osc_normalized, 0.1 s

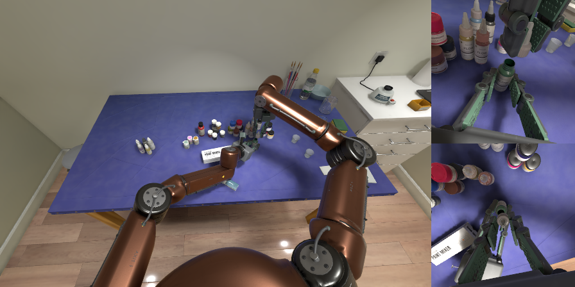R 637 -474 122, -1 0 -100, -49 -87 1, 23. L 639 -467 32, 35 -79 -50, -91 -41 0, 28. Camera 192 -32 780, 57 -26 -78, -41 -91 0

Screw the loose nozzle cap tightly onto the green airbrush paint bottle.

[0.000, 0.000, 0.000, 0.000, 0.000, 0.000, 0.75, 0.000, 0.000, 0.000, 0.000, 0.000, 0.000, 0.69]
